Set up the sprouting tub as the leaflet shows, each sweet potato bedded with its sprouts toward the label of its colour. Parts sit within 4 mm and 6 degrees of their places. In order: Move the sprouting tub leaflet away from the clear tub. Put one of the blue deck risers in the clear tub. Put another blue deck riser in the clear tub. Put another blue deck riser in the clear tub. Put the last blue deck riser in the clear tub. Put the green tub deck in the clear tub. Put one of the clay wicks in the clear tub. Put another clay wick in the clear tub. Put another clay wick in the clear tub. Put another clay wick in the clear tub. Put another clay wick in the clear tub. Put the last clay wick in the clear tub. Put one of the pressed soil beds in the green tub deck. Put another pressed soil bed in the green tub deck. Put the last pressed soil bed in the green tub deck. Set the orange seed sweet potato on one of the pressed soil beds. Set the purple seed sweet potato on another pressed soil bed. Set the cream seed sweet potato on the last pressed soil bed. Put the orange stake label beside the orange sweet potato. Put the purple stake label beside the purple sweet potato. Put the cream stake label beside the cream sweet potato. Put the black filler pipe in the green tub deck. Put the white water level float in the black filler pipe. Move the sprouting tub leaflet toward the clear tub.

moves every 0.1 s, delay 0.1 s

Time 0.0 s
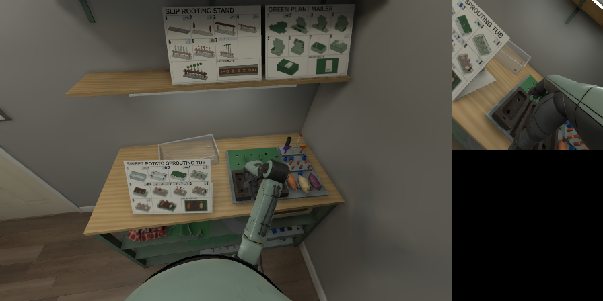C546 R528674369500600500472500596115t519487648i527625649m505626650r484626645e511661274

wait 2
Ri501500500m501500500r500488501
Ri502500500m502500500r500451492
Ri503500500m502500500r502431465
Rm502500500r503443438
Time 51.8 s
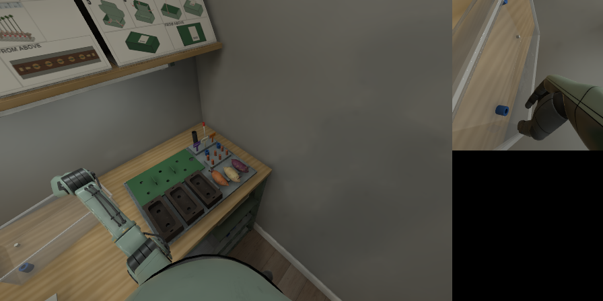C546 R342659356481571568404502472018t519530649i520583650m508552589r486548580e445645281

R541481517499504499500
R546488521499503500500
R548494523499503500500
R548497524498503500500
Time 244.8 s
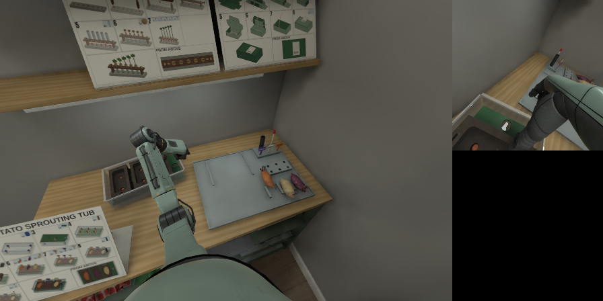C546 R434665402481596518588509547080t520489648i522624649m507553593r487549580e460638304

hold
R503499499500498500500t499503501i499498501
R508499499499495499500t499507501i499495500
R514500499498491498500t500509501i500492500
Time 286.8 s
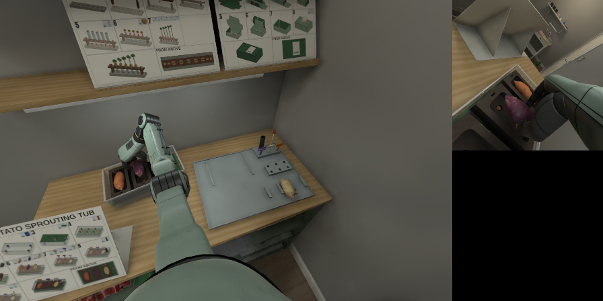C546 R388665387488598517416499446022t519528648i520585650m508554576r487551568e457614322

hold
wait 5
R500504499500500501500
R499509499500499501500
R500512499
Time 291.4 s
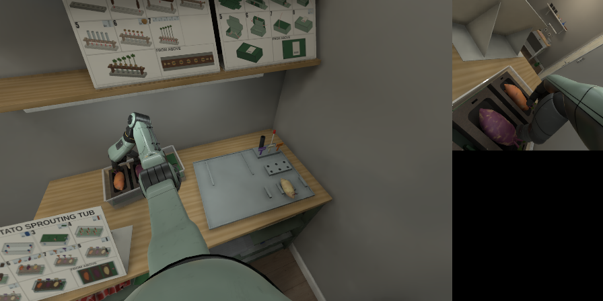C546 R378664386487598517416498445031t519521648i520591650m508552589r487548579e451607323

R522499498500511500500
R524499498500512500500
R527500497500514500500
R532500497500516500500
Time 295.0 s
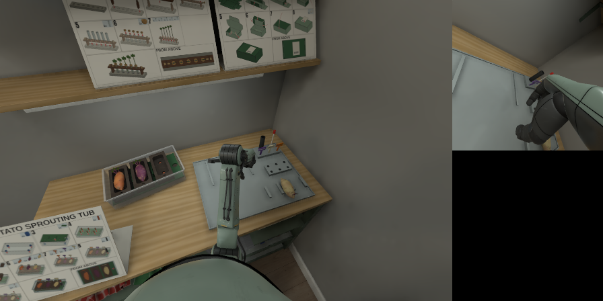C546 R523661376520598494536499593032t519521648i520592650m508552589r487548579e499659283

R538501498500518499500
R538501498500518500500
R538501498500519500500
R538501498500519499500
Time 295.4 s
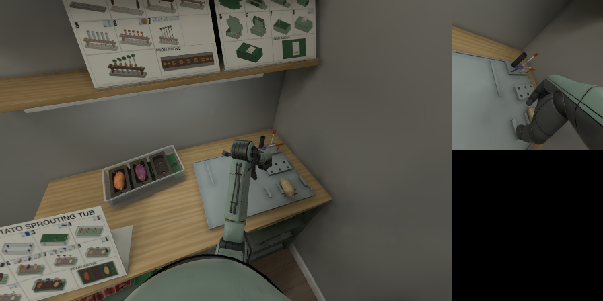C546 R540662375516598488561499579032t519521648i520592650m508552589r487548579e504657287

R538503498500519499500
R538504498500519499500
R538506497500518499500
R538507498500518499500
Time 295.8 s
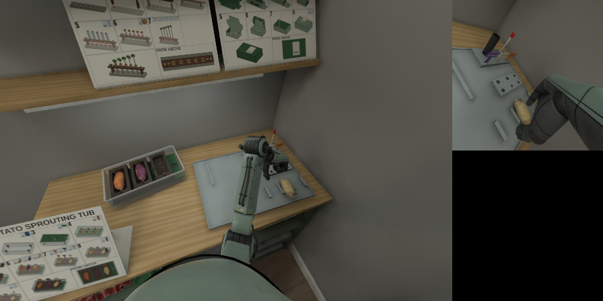C546 R556663374512598484581499558032t519521648i520592650m508552589r487548579e509654292

R537512498500519499500
R537518498500519499500
R534523498500516499500
R525527498500512499500
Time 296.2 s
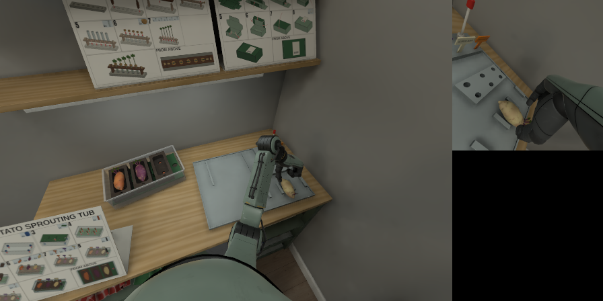C546 R573670373507598480595499532032t519521648i520592650m508552589r487548579e515650296

R516526499500508499500
R506520500
R501512500
R499507499
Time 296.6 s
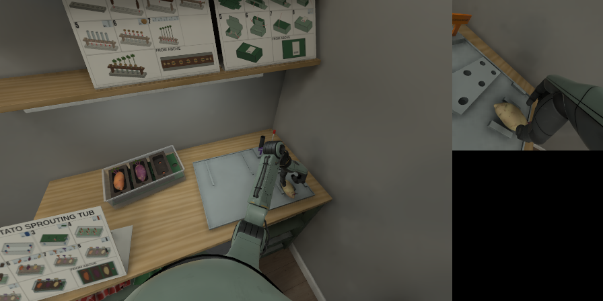C546 R579680372506598479597499523032t519521648i520592650m508552589r487548579e518649297

R500503500501500500500
hold
hold
R499500500
hold
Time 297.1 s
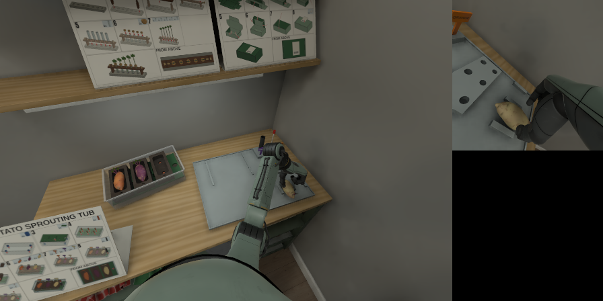C546 R579681372506598480597499523032t519521648i520592650m508552589r487548579e517650296

hold
hold
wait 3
R500508500
R500516499
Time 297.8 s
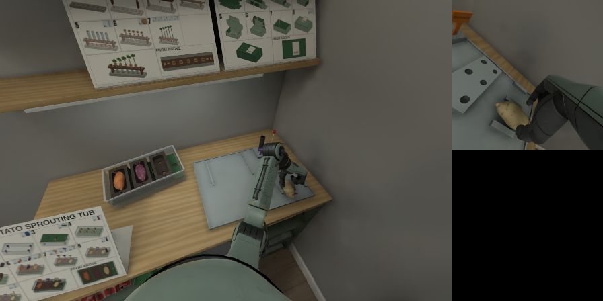C546 R579681373506598480597499523032t519521648i520592650m508552589r487548579e517650296

R500518499
R500514500
R500508500
R500502500
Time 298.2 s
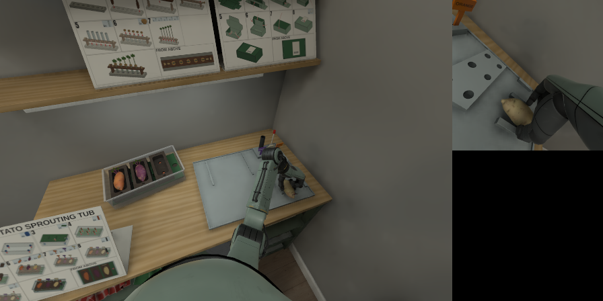C546 R579688372506598480597499523032t519520648i520592650m508552589r487548579e517651294

hold
Rt501502500i500499500
Rt501505500i500496500
hold
Ri500496500
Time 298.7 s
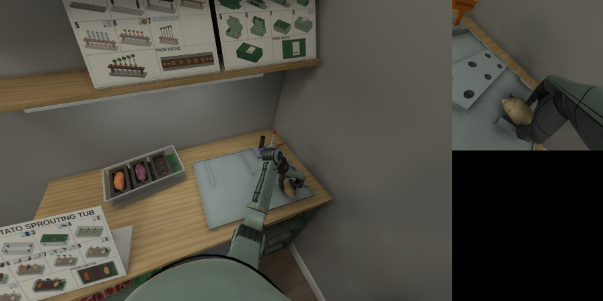C546 R579688372506598480597499523029t519522648i520589650m508552589r487548579e517651294

Rt500500501i500499500
Rt501508499i501492499m500500499r500500499
Rt501517497i502483497m500500496r500500496
Rt502523495i503479495
Rm500500496r500500496
R500500500t502524495i503478495m500500496r500500497
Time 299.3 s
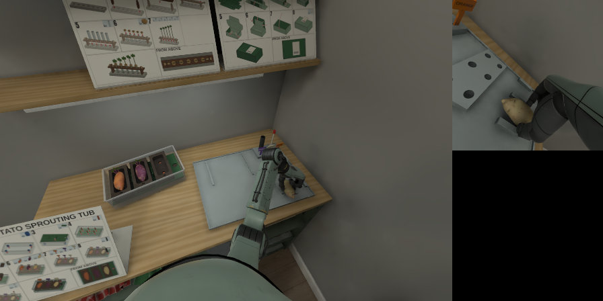C546 R579688372506598480597499523026t519525648i520586650m508552585r487548576e517651294

R500498500m500500496r500500497
R500492500m500500496r500501497
R500486500m500500496r500501497
R500479500500499500500
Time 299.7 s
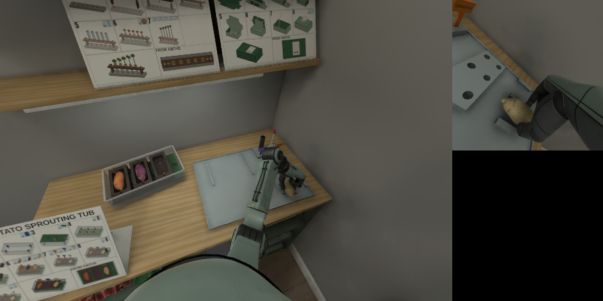C546 R579686372506598480597499523025t519525649i520587650m508552580r487549572e517651294

R497473500500498500500m500501497r500501497
R490469501500495500500
R483469503500491500500
R478473504499488500500m500501499r500502499
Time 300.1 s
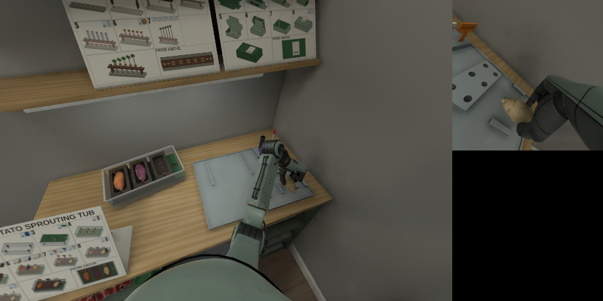C546 R576674373507598481596498529026t519525649i520587650m508553577r487550568e517650296

R475479504499486500500
R474485504500486500500
R474489504500486500500
R475491504500486500500
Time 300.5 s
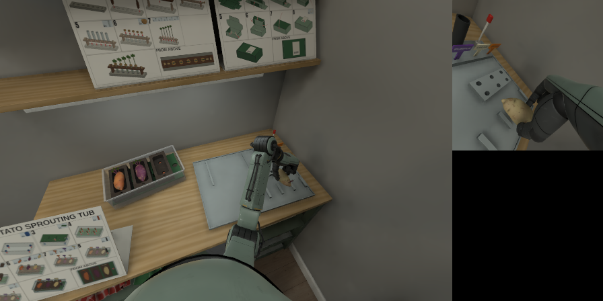C546 R565666374512598483588498548026t519525649i520587650m508554576r487552568e513651295

R475492504500486501500
R475493504500486501500
R474494504500486500500
R474495503500486500500
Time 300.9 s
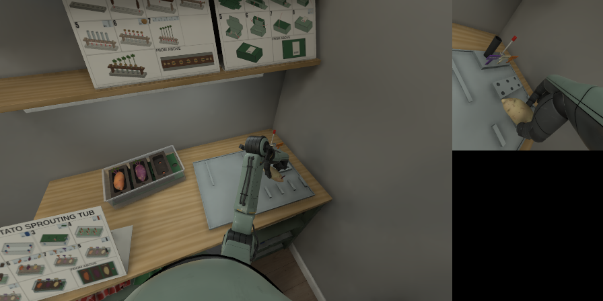C546 R554662376515598486575498566026t519525649i520587650m508554576r487552568e509654292

R475495503500486500500
R475496504500486501500
R475497504500486501500
R475496504500486500500
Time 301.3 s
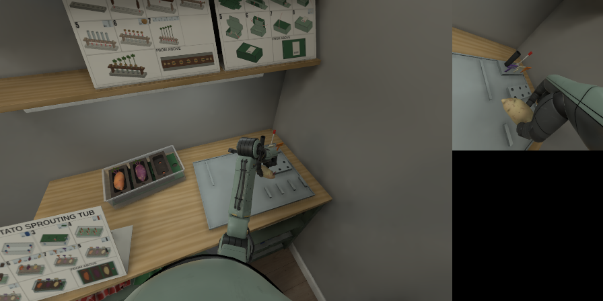C546 R543660378518598489559498581026t519525649i520587650m508554576r487552568e506655290

R475496503500486500500
R475496503500486501500
R475497504500486501500
R475497504500487501500
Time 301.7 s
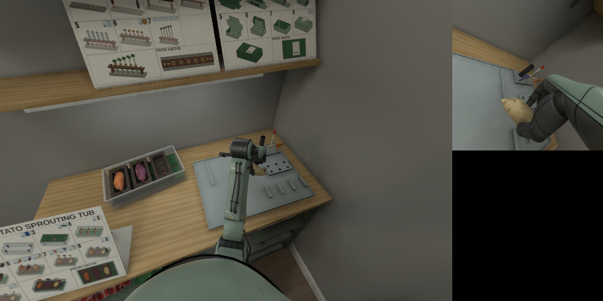C546 R532659380520598494539498592026t519525649i519587650m508554576r487552568e503657288

R475497504500486500500
R475497503500486500500
R475498503500486501500
R475498504500486501500
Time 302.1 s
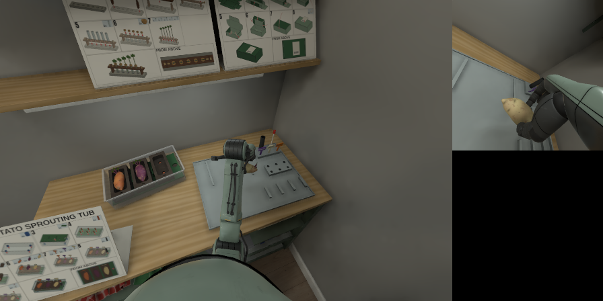C546 R520658382522598498519498598026t519525649i519587650m508554576r487552568e501657287

R476497504500486501500
R475497503500486501500
R475497503500486500500
R475497504500486500500
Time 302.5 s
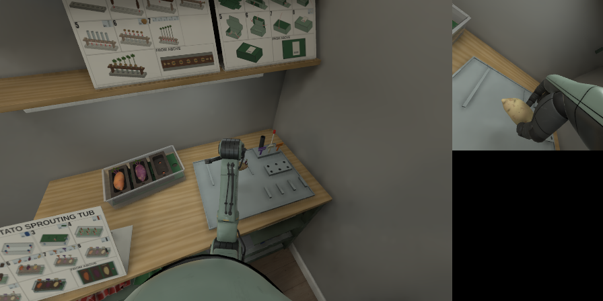C546 R509657383521598503497498600026t519525649i519587650m508554576r487552568e499657287

R476497504500486501500
R476498503500486501500
R477498503500487501500
R486498502500492501500
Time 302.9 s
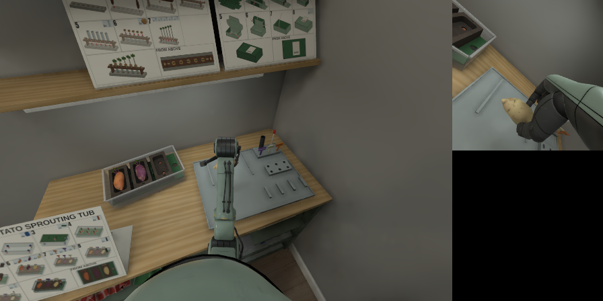C546 R498656385520598507475498597026t519525649i519587650m508554576r487552568e498656288

hold
R500500500
hold
R498499500501499500500
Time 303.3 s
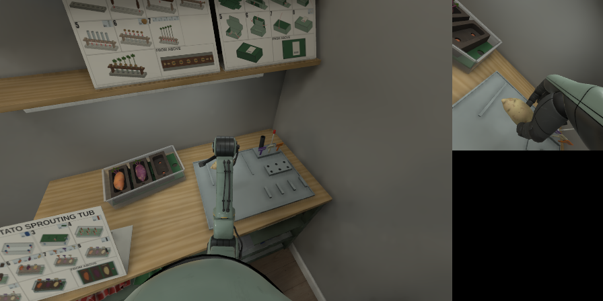C546 R496656386519598508471498596026t519525649i519587650m508554576r487552568e497656289

R489498501501494500500
R480498503500489500500
R476498504500487500500
R475497504500486500500
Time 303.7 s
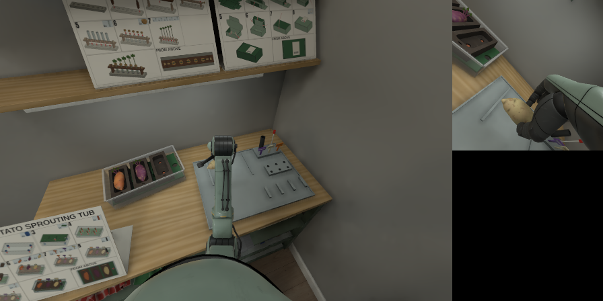C546 R490655387518598511460497592026t519525649i519587650m508554576r487552568e497656290

R475497504500485500500
R475498503500485501500
R476497503500486501500
R476497504500486501500
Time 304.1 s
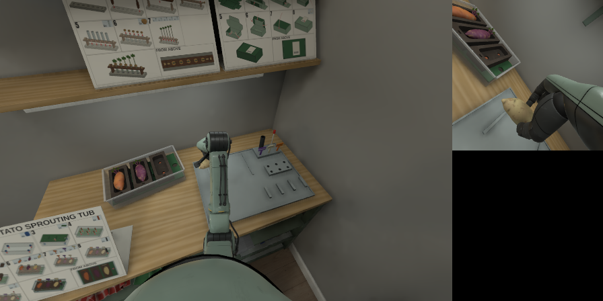C546 R478654388516598515440498580026t519525649i519587650m508554576r487552568e495654293

R475498504500486501500
R476498504500486500500
R476497503500486500500
R476498503500486501500
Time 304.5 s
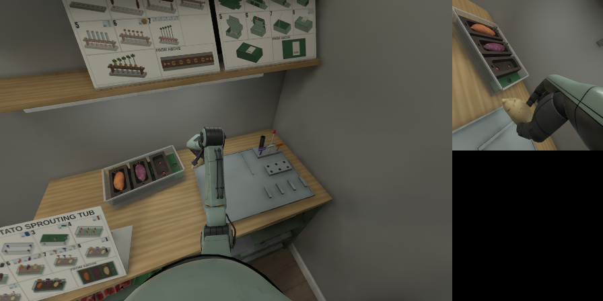C546 R467654390512598517424498565026t519525649i519587650m508554576r487552568e492651297

R476498504500486501500
R476498504500486501500
R476497504500486501500
R475498504500486500500
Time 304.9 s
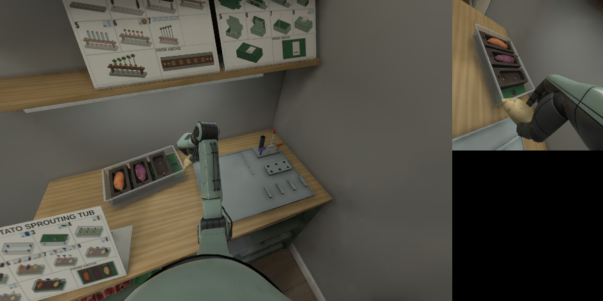C546 R456653392508598520412497547026t519525649i519587650m508554576r487552568e490648302

R475498504501486500500
R476498504500486501500
R476498504500486501500
R476499504500486500500
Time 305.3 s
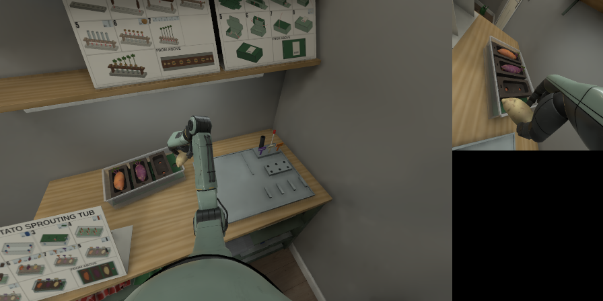C546 R445652394503598521404497527026t519525649i519587650m508554576r487552568e486644307

R476499504500486500500
R476498504500486501500
R476499503500486501500
R476500504500486500500
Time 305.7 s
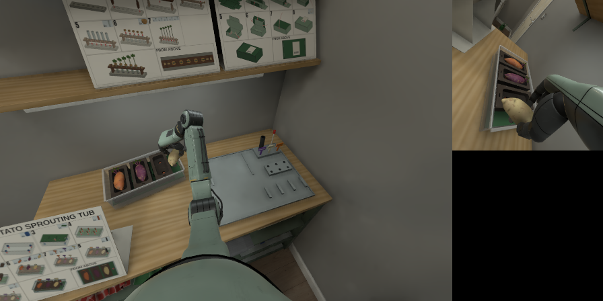C546 R434652396498598521400497505026t519525649i519587650m508554576r487552568e482638313

R476501504500486500500
R476502504500487500500
R475503504501487500500
R475505504501486500500
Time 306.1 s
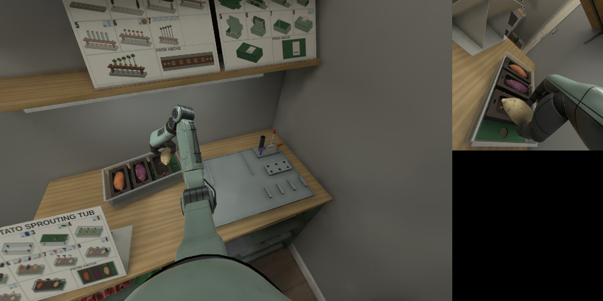C546 R423653397495598520401498484026t519525649i519587650m508554576r487552568e477630318

R477508505500486500500
R478512504500487500500
R483516503501490500500
R487517502501493499500
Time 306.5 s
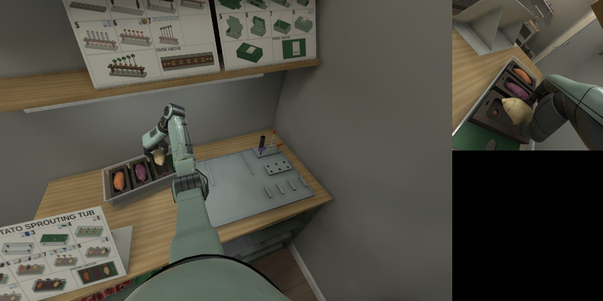C546 R412658399491598518407498463026t519525649i519587650m508554576r487552568e471620324

R493514501
R498511500500499500500
R501507500
R501503500
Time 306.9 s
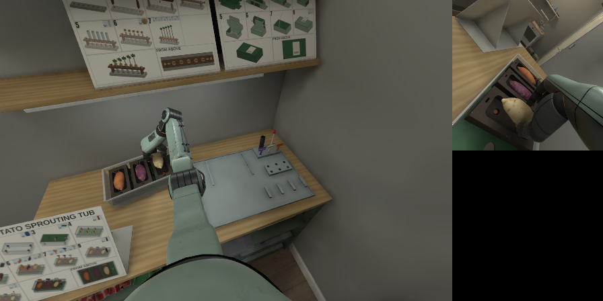C546 R410665399491598518409499459026t519525649i519587650m508554576r487552568e468616326

hold
hold
hold
hold
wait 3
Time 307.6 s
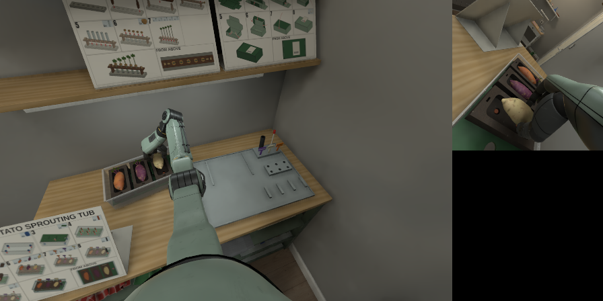C546 R410665399491598518409499459026t519525649i519587650m508554576r487552568e468617325

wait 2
R502504500
R503509499501500500500
R502512499
R501511499t501523495
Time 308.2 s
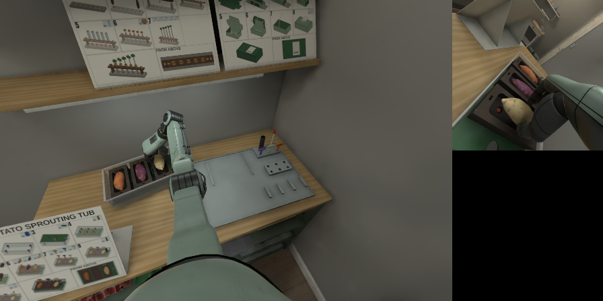C546 R410668399491598519409500459026t519525649i519587650m508554576r487552568e469618325

R500510500
R500509500
R500505500
hold
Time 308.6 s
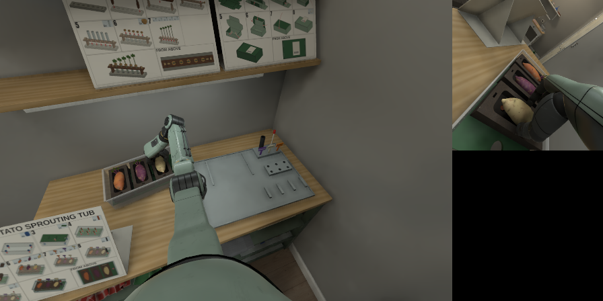C546 R410673399491598519409500459026t519525649i519587650m508554576r487552568e469619324

hold
Rt501517496i503483496
Rt500506499i501494499
Rt500499500i500501500
hold
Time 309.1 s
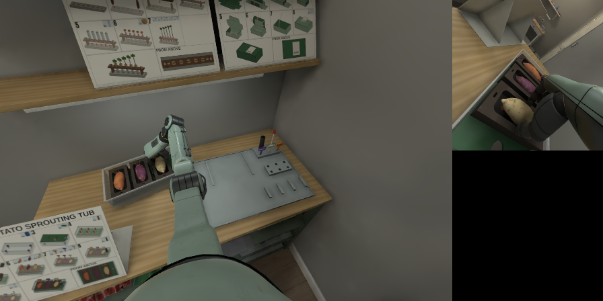C546 R410673399491598519409500459027t519525649i520587650m508554576r487552568e469619324

Rt500499500i500501500
Rt500496500i499504500m500499505r500498505
Rt501494500i500506500m500499507r500497508
Ri500504500m500500507r500497508
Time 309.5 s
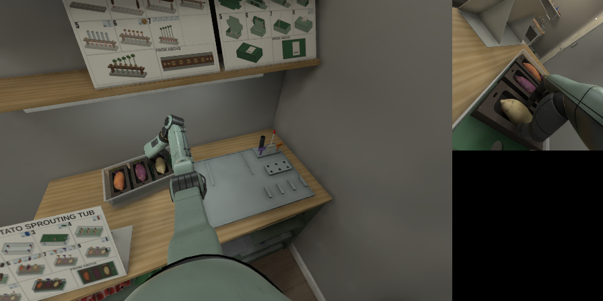C546 R410672399491598519409500459029t519523649i520589650m508554577r487551569e469619324

Rm500500507r500499506
Rt500499500m500499506r500500504
R500499500m500499505
R499494500
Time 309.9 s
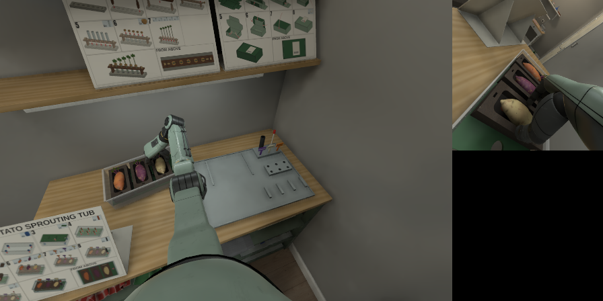C546 R410672399491598519409500459035t520519649i520593650m508553587r487549578e469619324

R497488500r500500501
R491486500
R484488501
R482490502
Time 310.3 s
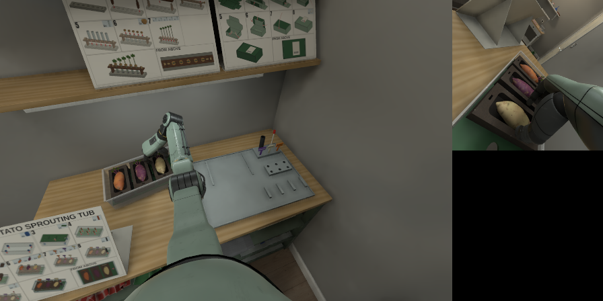C546 R408668400491598519409500459035t520518649i520593650m508552589r487549580e468617325

R484491502
R489494501
R493496500
R496498500
